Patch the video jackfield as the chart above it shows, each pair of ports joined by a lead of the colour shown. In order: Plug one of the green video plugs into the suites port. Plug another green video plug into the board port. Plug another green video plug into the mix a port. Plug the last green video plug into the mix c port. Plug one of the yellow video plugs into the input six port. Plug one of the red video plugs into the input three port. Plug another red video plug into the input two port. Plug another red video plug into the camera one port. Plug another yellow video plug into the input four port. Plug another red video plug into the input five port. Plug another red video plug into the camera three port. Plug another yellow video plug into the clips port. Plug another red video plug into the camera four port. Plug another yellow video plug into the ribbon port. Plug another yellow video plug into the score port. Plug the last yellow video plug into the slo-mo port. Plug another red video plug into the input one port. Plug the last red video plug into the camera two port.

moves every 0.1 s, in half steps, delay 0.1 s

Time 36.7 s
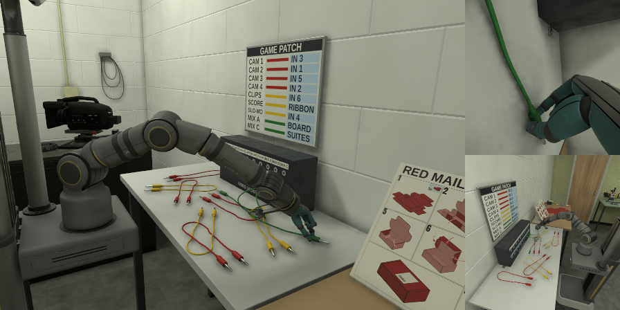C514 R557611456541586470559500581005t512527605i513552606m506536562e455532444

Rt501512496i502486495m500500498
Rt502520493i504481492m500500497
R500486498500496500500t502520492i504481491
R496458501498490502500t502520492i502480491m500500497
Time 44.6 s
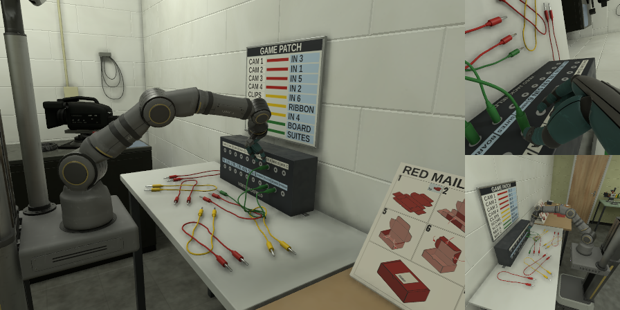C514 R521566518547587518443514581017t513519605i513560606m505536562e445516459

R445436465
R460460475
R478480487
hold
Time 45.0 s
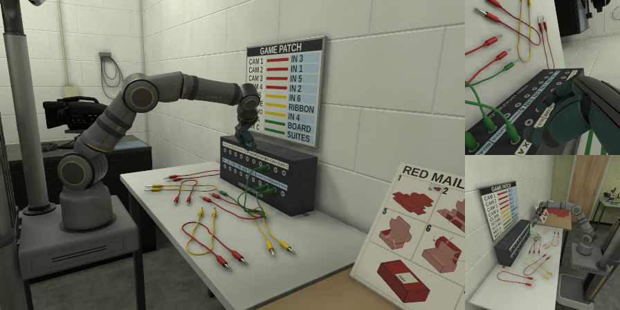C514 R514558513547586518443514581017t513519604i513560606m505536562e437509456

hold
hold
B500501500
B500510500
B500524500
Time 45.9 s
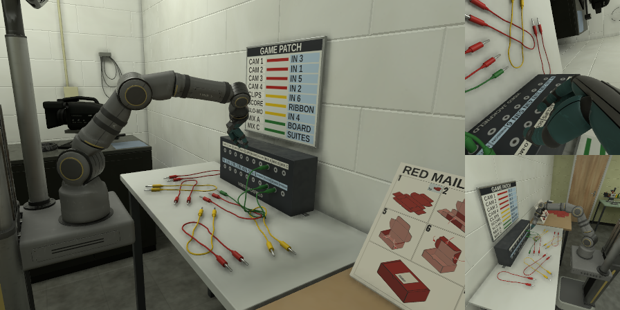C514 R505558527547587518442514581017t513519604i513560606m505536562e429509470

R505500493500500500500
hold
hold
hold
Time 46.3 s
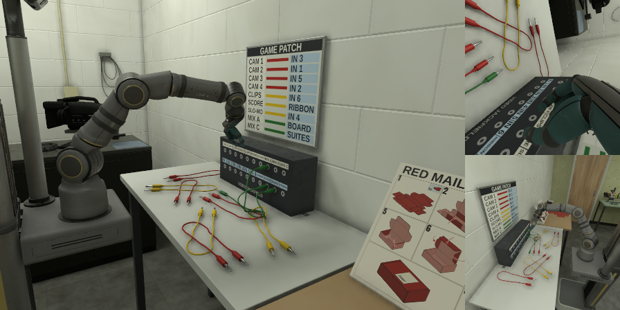C514 R505558529546587518442514581017t513519604i513560606m505536562e428509471

hold
hold
R500506502499512508500
R499514504496524519500
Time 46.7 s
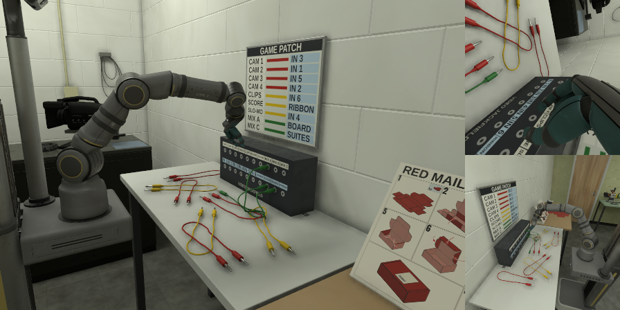C514 R505558529546587518443514581017t513519604i513560606m505536562e428509471

R495522509496536529500
R495526509496544535500
R495530509499548538500
R493532509501550540500
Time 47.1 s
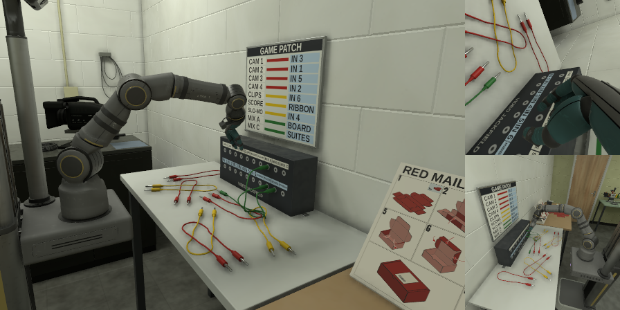C514 R503562530534594508458508591017t513519604i513560606m505536562e429510473

R493536507503552542500
R493538505505552542500
R492540503509552541500
R492542503511552541500
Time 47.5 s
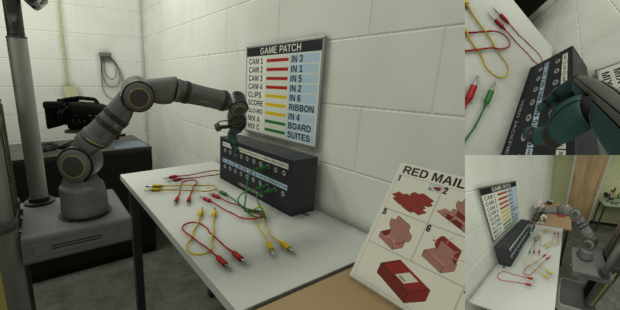C514 R501568531512599503486499599017t513519604i513560606m505536562e431511474

R494542503511552541500
R495542505509552541500
R497542504509552541500
R499544506509554539500
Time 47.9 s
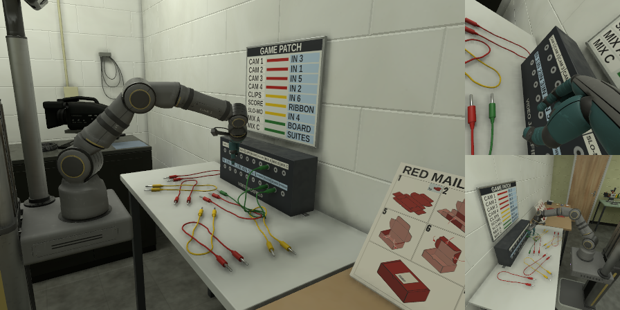C514 R500575532490599508517493598017t513519604i513560606m505536562e432512474

R501544506509554539500
R501546506511552541500
R501550506513552541500
R501554504515552538500
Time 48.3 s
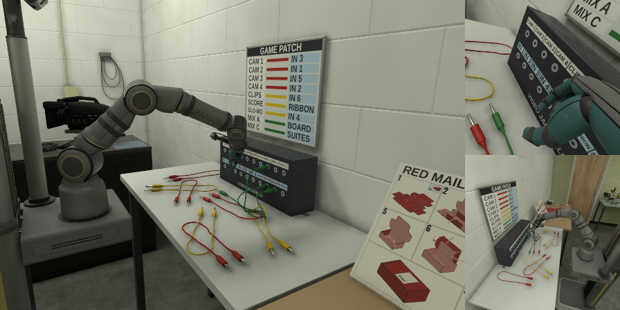C514 R499583533471594520548496588017t513519604i513560606m505536562e434514473

R501560504519550534500
R499564504520546530500
R496568503520540526500
R496564503519534520500
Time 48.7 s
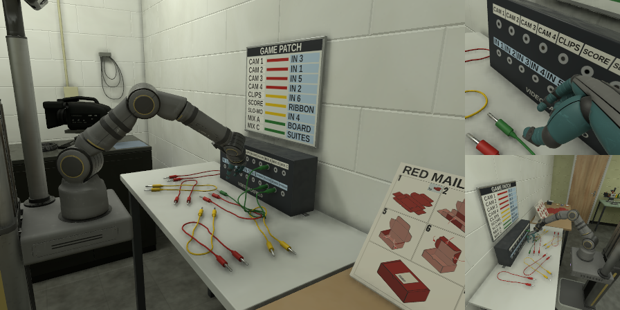C514 R499593535462584539571499570017t513519604i513560606m505536562e437517471

R498546500512524513500
R498524500507512505500
hold
hold
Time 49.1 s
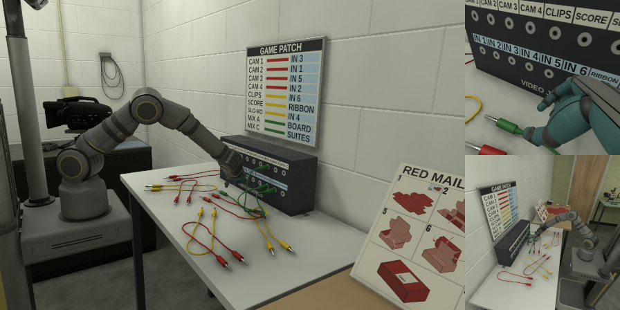C514 R498600535462578550579500561017t513519604i513560606m505536562e439519469

hold
R492512513
R481526525
R474538534
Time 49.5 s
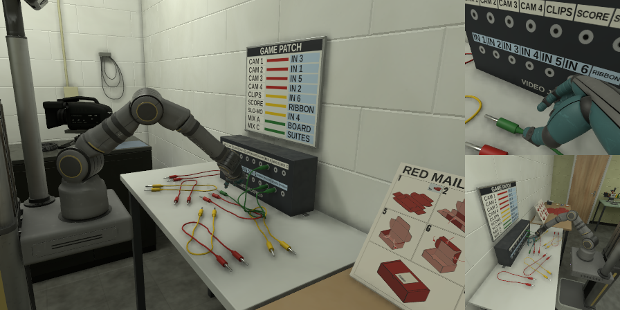C514 R497602537462578550579500561017t513519604i513560606m505536562e439520469

R474540534500502500500
R478540529
R483536522t500503500i500496500
R488532516t500505500i500494500
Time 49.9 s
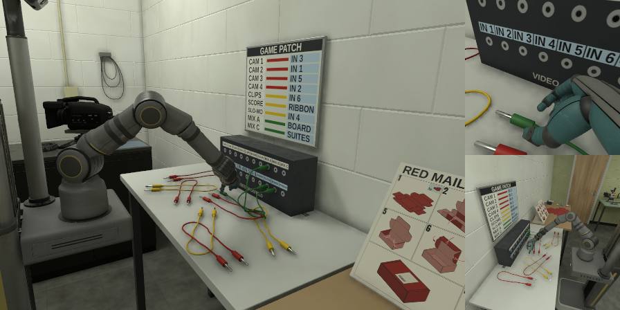C514 R493608542462578550580500560016t513519605i513560606m505536562e441522469

R491526511t500505500i500494500
Rt500505500i500493500
R498508502t500504500i501493500
Rt500504500i501493500
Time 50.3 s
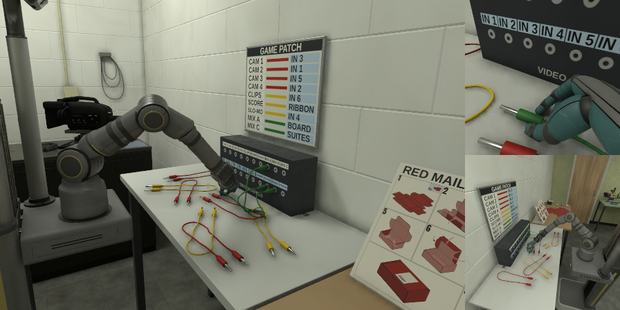C514 R492611544462578550580500560007t513525605i513552606m505536562e442524469

Rt500504500i501492499
Rt499503499i500494498
Rt500511496i501488495m500500498
Rt501518493i503481492m501500497
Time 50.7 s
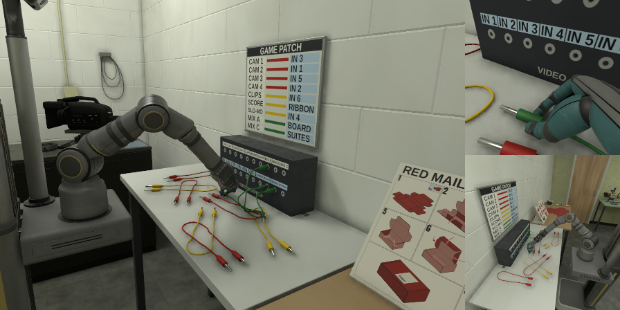C514 R492611544462578550580500560004t514526605i513549606m505536562e442524469

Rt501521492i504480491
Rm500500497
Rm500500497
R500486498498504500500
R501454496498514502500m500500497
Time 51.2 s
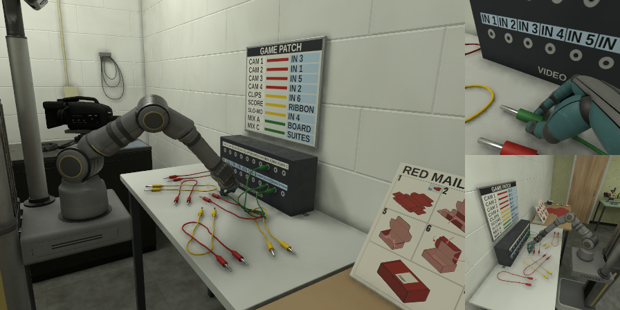C514 R492611544463578550580500560003t514527604i513548605m505536557e442524469

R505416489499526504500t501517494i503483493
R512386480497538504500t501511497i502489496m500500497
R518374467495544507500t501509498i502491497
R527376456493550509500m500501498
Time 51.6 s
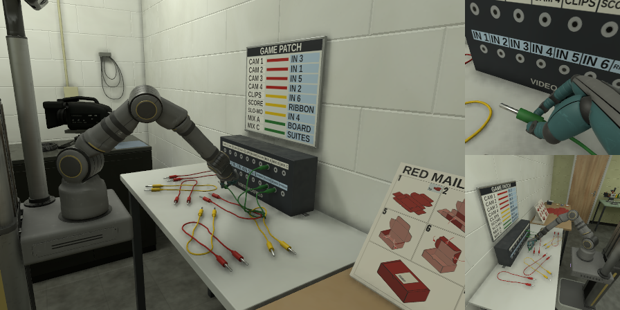C514 R493598542469578554588503547004t513526604i513548605m506537554e432512470

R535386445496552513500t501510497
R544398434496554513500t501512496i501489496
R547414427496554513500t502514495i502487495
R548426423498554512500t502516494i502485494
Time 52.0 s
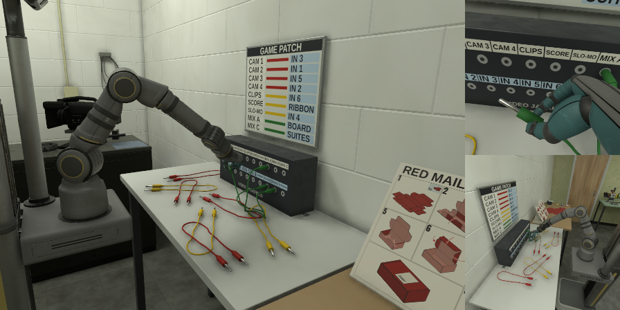C514 R499580533481578559598510519004t513526604i514548606m506538553e419503473

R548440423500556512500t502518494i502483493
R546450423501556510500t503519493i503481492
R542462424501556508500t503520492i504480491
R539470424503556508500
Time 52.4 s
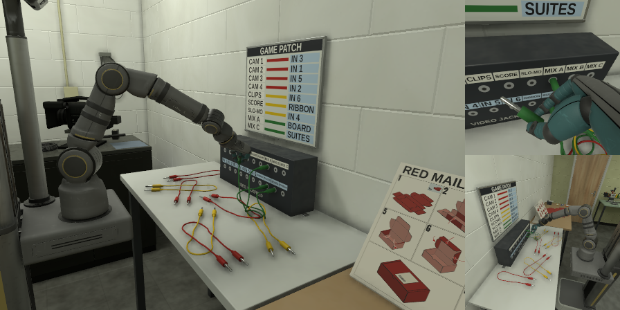C514 R508570520495578563598516487004t513527604i513548605m506538553e413500474

R537478427503556506500
R535486429503556504500
R533494431502556502500
R534500433502556502500
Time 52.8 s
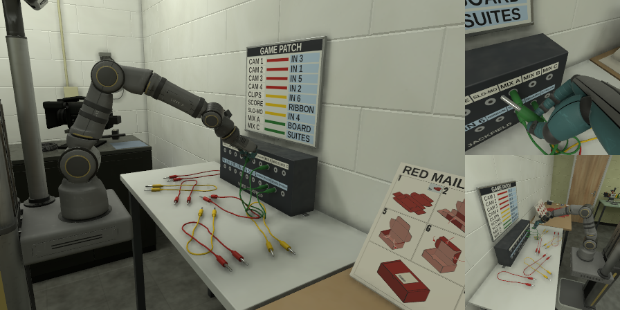C514 R514566508513577563588520458003t513527604i513548605m506538553e411499476

R534508439502556500500
R537516445502556500500
R539526457502552500500
R540536469504548499500t502514496i502486495
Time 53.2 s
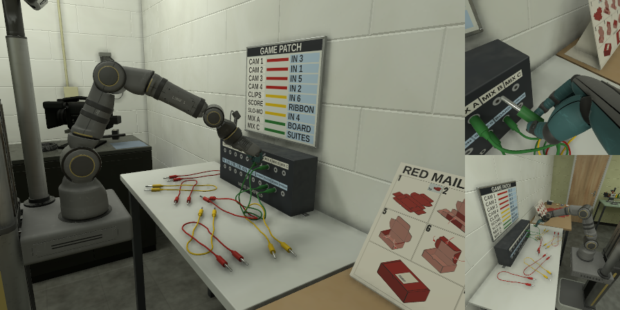C514 R520568497531576557570521432003t513527604i513548605m506538553e413501482

R540542485504540499500t502512497i502488496
R538546497502532500500t502509498i502491497
R529540504502522500500
R517526504500512500500
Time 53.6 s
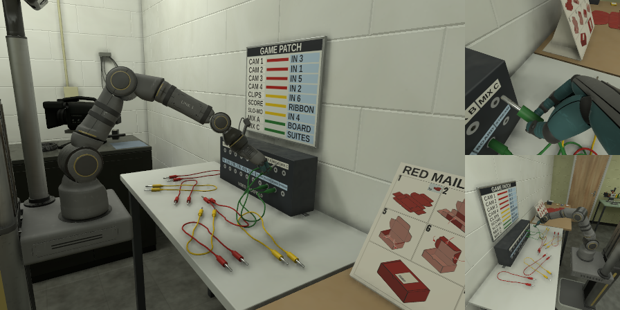C514 R527575495543575550554523419004t514526605i514549606m506538553e419507491

hold
hold
hold
R504502501495496509500
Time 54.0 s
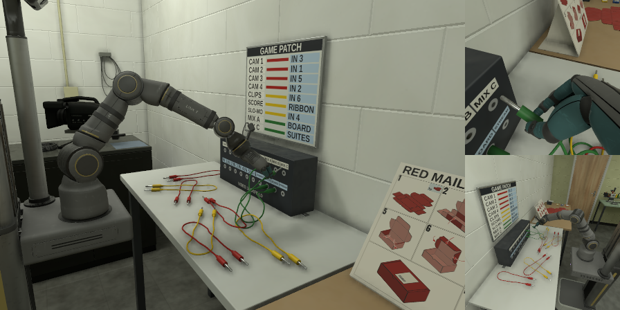C514 R529577495545575548551523417004t514526605i514549606m506538553e420508492

R506504501488494518500
R508504503485490524500
R508504503483490526500
R506504503481488527500
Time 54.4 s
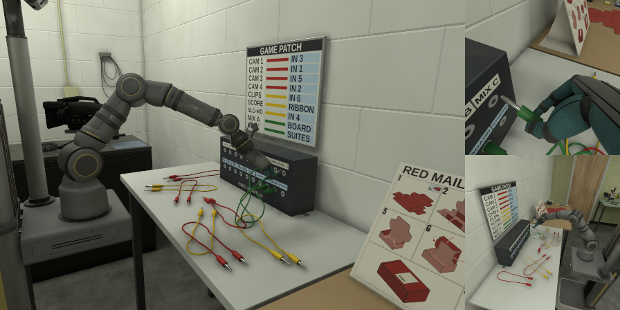C514 R529578495534583544552522418004t514526605i514549606m506538553e423510492

R506504503483490524500
R504504501488492518500
R504502501493496511500
R502500500
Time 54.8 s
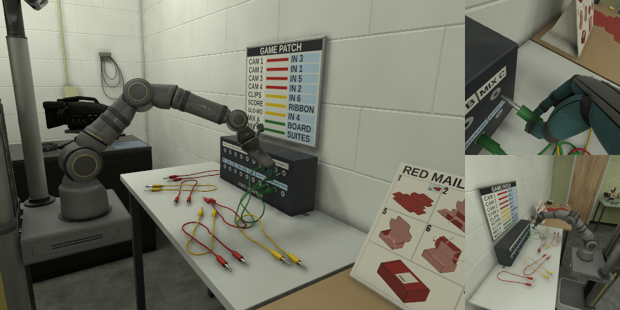C514 R530579496522590539553522418004t514526605i514549606m506538553e427514492

hold
hold
hold
R502494502497498506500
R504490501492498513500
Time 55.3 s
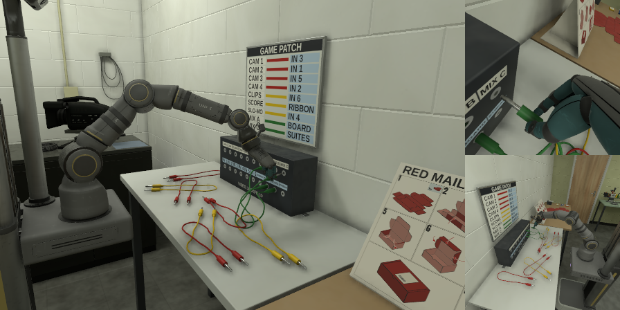C514 R530579496521590538553522418004t514526605i514549606m506538553e428514493

R506488503488498518500
R506488503488496518500
R506490503492498513500
R506494503
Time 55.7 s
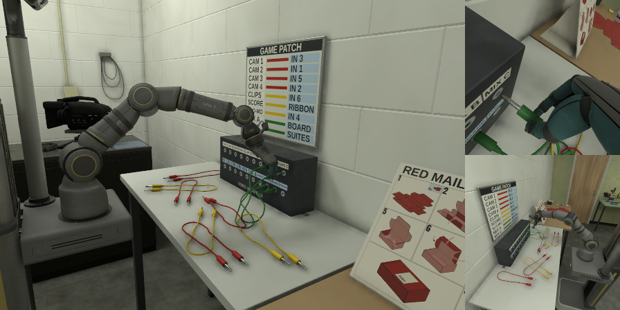C514 R531577496512594533553522418004t514526605i514549606m506538553e432518493

R509498505
R511500505
R511498505
R509498505
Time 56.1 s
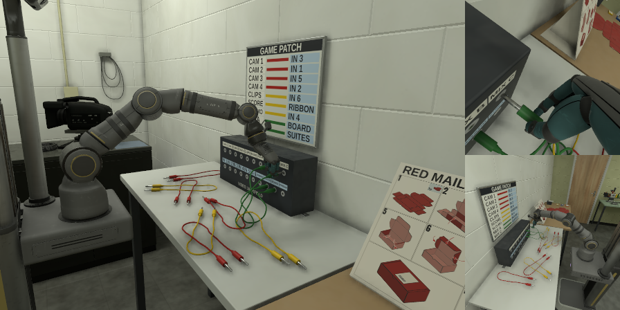C514 R532577497510594532552522418004t514526605i514549606m506538553e434520493

R507498505
R506498503
hold
R502498500
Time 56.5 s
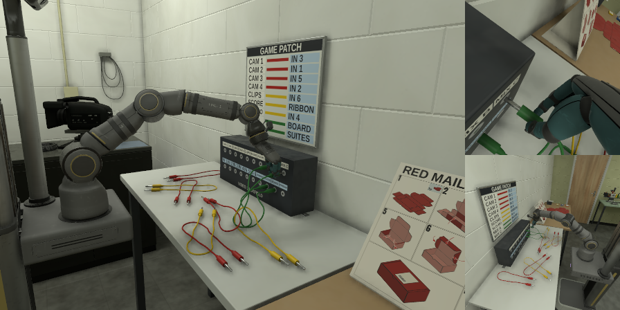C514 R533577498510594532552522418004t514526605i514549606m506538553e435522493

hold
hold
hold
hold
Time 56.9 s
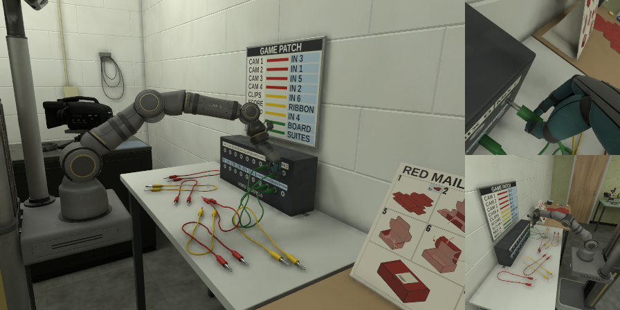C514 R533577498510594532552522418004t514526605i514549606m506538553e435522493

R502498502t501516494i502485494
R507498505t502524490i503477489
R509498509t502525489i504476488
R511498511i504475488
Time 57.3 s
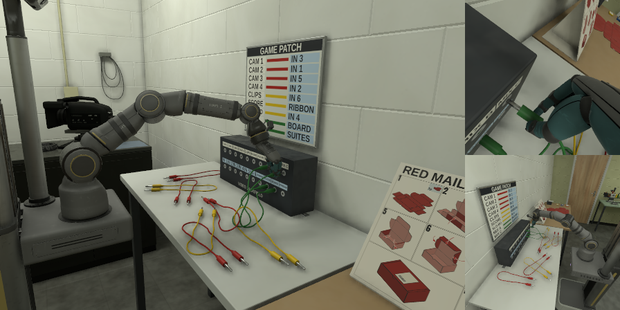C514 R534577498510594532552522418003t514528604i514549606m506538553e435523493

R512498515t503527488i504473486
R514498518t505531484i507469482
R515498520t506535480i508465477
R515496522t506538476i509461472
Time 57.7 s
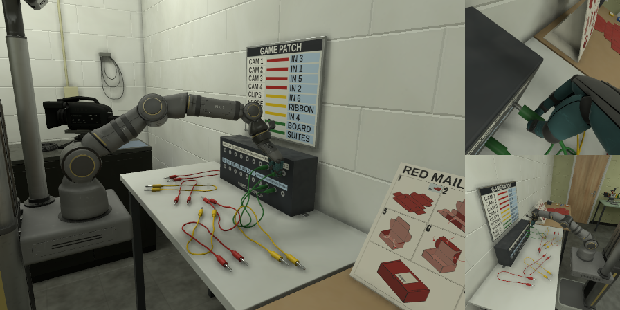C514 R536577500510594531552522417002t513529604i513549606m506538553e438526493

R517496524t508541472i511458467
R521498523t509543468i512455461
R521498523t509541470
R520498517t509538472i513451459
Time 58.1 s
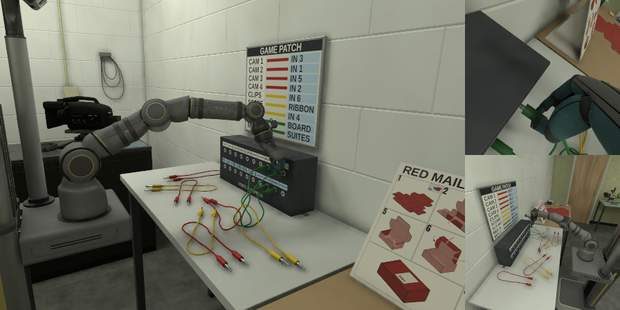C514 R537577502510595531552522417000t511535601i512555607m506538553e440530493

R516498512t509535474i514449458
Rt509533476i514448457
hold
hold
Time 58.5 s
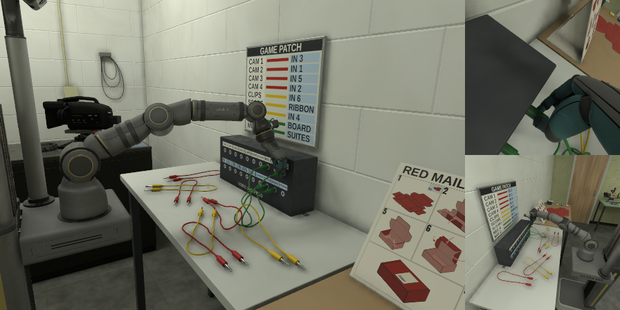C514 R538576503510594531551522417000t510537601i512556606m506538553e442532492

hold
R508500497
R506502487
R504502485
R502502486t506527484i510456473
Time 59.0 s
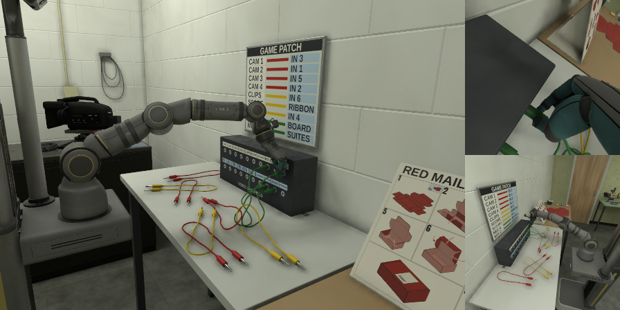C514 R538576503510594532552522418000t511535601i512555606m506538553e441530492

R504502487t502511495i503483495
Rt499501499i500501500
R505502493t499502499i499504500
Rt499503498i499505500
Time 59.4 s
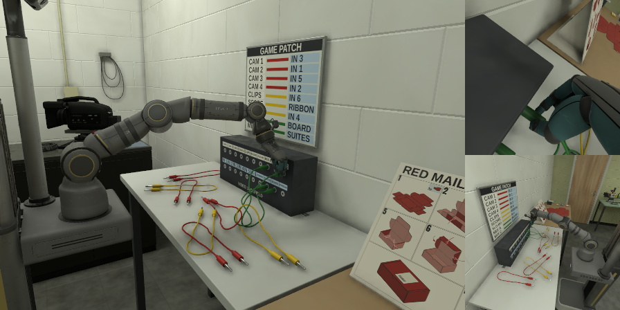C514 R538576502510594532552522418003t511530603i513554606m506538553e440529492

Rt499502498i499505500
Rt500497499i500506500m500500501
Rt501492501m500498503
Rt502490502i501501500m500500505
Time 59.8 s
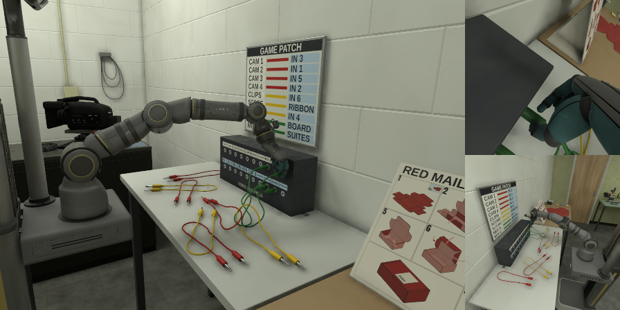C514 R539577501510594532552522418011t511526602i512561606m506537554e441530492

Rt502490502i500499499m500500505
R494484497t501496501m500500505
R485458490m500500505
R469434480t500501500m500500502
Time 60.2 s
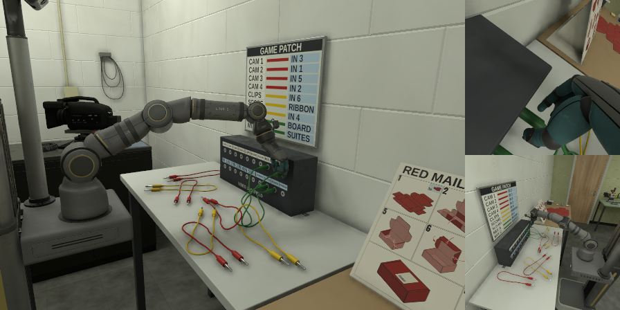C514 R538575501510594532552522418018t512518604i512560605m506536560e440528492

R454420472m500500502
R443420467
R441428463
R452448470
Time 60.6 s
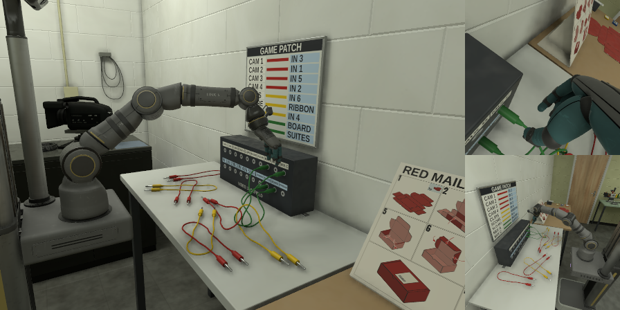C514 R530562496511594532553522418017t512518604i512560605m506536562e431516491

R469470480
hold
hold
hold
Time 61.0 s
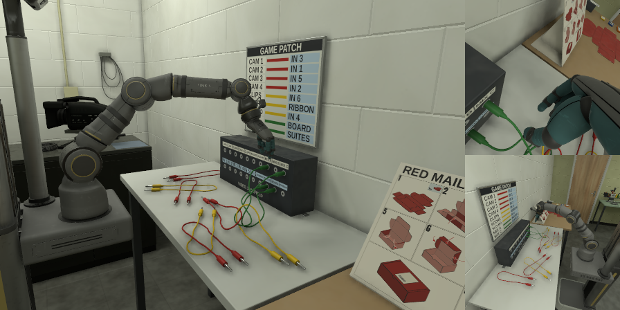C514 R526558493510594532552522418017t512518604i512560605m506536562e427512490

hold
B500504500
B500517500
B500531500
B500539500
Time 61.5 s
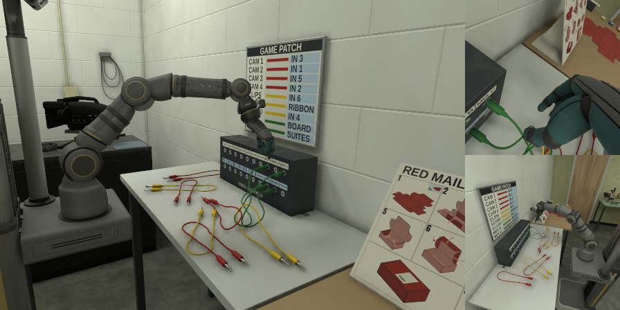C514 R524558496510594532552523418017t512518604i512560605m506536562e423512495

B500536500
B500524500
hold
hold
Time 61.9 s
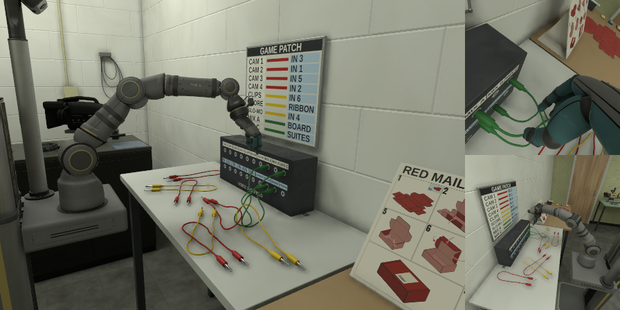C514 R516558509510594531552522418017t512518604i512560605m506536562e418512505

hold
hold
hold
hold
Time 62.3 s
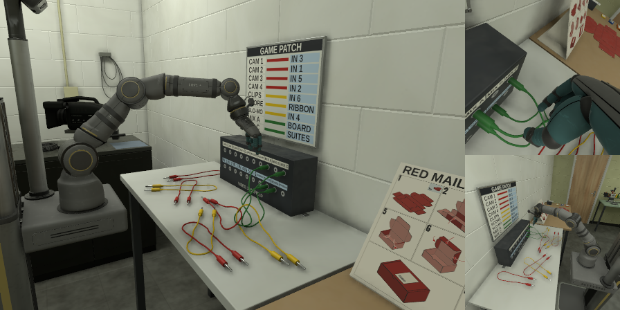C514 R517558508510594532552522418017t512518604i512560605m506536562e418512504

hold
R480508483501488494500
R455520466504476487500
R422528446508464481500
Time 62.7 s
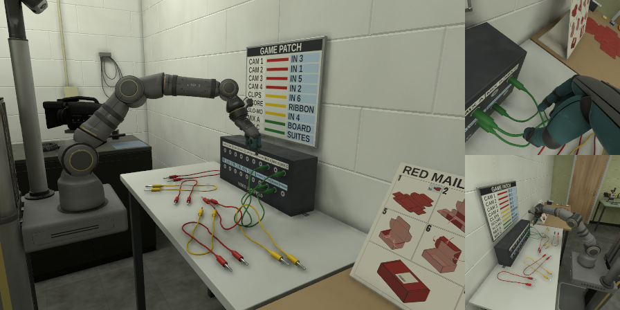C514 R514559506511594533557521421017t512518604i512560605m506536562e413508503

R399536437509456479500
R383540435511450476500
R377544435513448476500t500502500i500498500
R394544443513450478500t500504500i500496500
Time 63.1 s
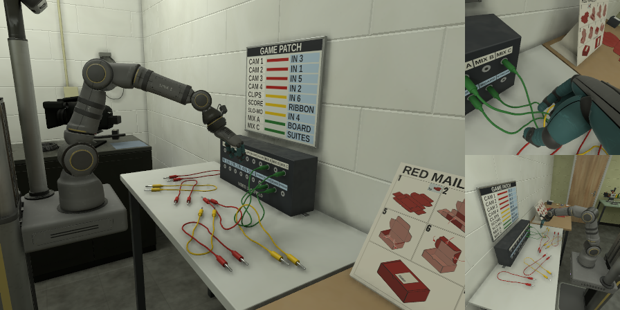C514 R497565496513590542579516441017t512519604i512560605m506536562e393496488

R417544448512452480500i500496500
R445548453508452485500t500504500i500495500
R468550456506452485500t500503500i500495500
R487552459508452483500t500503500i500495500
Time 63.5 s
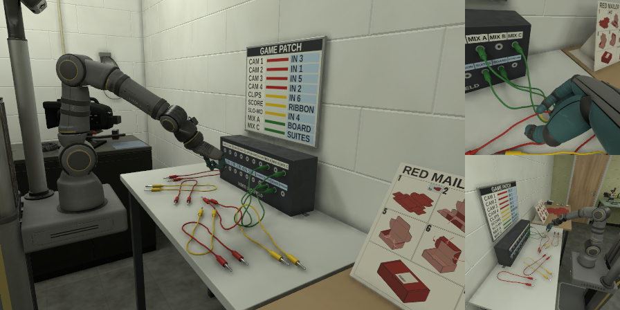C514 R485573488509586551593511465009t513523604i513555605m506536562e387495482

R499556462510452481500t500503500i501495500
R503562463510454481500t500503500i501495500
R505566465510458483500t500503500i501496500
R502562471510466487500t500504500i500497500
